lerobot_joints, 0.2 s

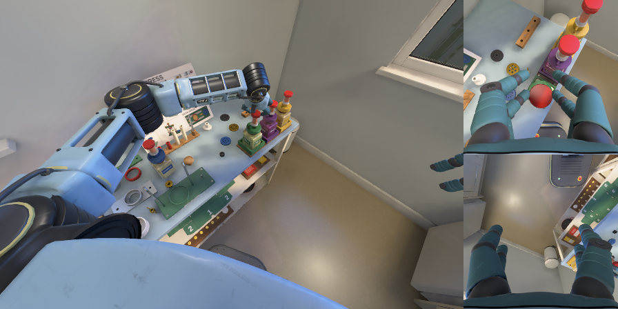R joints 0 110 31 117 -58 106 127, 343 -336 413, 0 0 -100, 0 100 0, 112, tips 19 -66 131, 19 66 131, -19 66 131, -19 -66 131. L joints 84 24 -85 80 -125 72 -30, 656 86 229, 58 0 -82, -1 -100 0, 33, tips 19 25 131, 19 -24 131, -19 -25 131, -19 26 131. Torso joints 762. Base. Head 18 54. Camera 123 21 632, 56 18 -81, 31 -95 0
{"right_j1.pos": -0.1, "right_j2.pos": 109.5, "right_j3.pos": 30.8, "right_j4.pos": 117.0, "right_j5.pos": -57.7, "right_j6.pos": 105.9, "right_j7.pos": 127.0, "right_grip.pos": 100, "right_thumb_x.pos": 18.6, "right_thumb_y.pos": -65.9, "right_thumb_z.pos": 131.1, "right_index_x.pos": 18.6, "right_index_y.pos": 65.7, "right_index_z.pos": 131.2, "right_middle_x.pos": -18.6, "right_middle_y.pos": 65.7, "right_middle_z.pos": 131.2, "right_ring_x.pos": -18.6, "right_ring_y.pos": -65.8, "right_ring_z.pos": 131.2, "left_j1.pos": 84.2, "left_j2.pos": 24.0, "left_j3.pos": -85.2, "left_j4.pos": 79.6, "left_j5.pos": -125.4, "left_j6.pos": 71.8, "left_j7.pos": -30.4, "left_grip.pos": 30, "left_thumb_x.pos": 18.6, "left_thumb_y.pos": 24.8, "left_thumb_z.pos": 131.1, "left_index_x.pos": 18.6, "left_index_y.pos": -24.5, "left_index_z.pos": 131.1, "left_middle_x.pos": -18.6, "left_middle_y.pos": -25.4, "left_middle_z.pos": 131.5, "left_ring_x.pos": -18.6, "left_ring_y.pos": 25.9, "left_ring_z.pos": 131.2, "t1.pos": 761.9, "forward.pos": 0.0, "left.pos": 0.0, "turn_left.pos": 0.0, "pan.pos": 18.1, "tilt.pos": 54.0}

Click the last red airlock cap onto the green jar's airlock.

{"right_j1.pos": -0.2, "right_j2.pos": 109.5, "right_j3.pos": 30.8, "right_j4.pos": 116.9, "right_j5.pos": -57.7, "right_j6.pos": 105.9, "right_j7.pos": 127.0, "right_grip.pos": 100, "right_thumb_x.pos": 18.6, "right_thumb_y.pos": -65.8, "right_thumb_z.pos": 131.2, "right_index_x.pos": 18.6, "right_index_y.pos": 65.7, "right_index_z.pos": 131.2, "right_middle_x.pos": -18.6, "right_middle_y.pos": 65.7, "right_middle_z.pos": 131.2, "right_ring_x.pos": -18.6, "right_ring_y.pos": -65.7, "right_ring_z.pos": 131.2, "left_j1.pos": 83.8, "left_j2.pos": 24.0, "left_j3.pos": -85.5, "left_j4.pos": 79.6, "left_j5.pos": -125.9, "left_j6.pos": 71.3, "left_j7.pos": -30.1, "left_grip.pos": 30, "left_thumb_x.pos": 18.6, "left_thumb_y.pos": 25.0, "left_thumb_z.pos": 131.1, "left_index_x.pos": 18.6, "left_index_y.pos": -25.1, "left_index_z.pos": 131.4, "left_middle_x.pos": -18.6, "left_middle_y.pos": -10.7, "left_middle_z.pos": 128.0, "left_ring_x.pos": -18.6, "left_ring_y.pos": 11.7, "left_ring_z.pos": 127.9, "t1.pos": 761.9, "forward.pos": 0.1, "left.pos": -0.2, "turn_left.pos": 0.0, "pan.pos": 18.1, "tilt.pos": 54.0}
